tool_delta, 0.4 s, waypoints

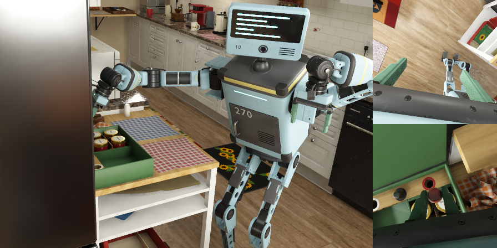R -392 679 1628, -46 87 -18, -38 0 93, 29. L 470 523 1307, 0 100 0, -77 0 64, 110. Base. Camera 848, 2 39 92, 100 -6 0

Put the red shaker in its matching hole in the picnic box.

R516476544503501495471 L500500500 B500500500
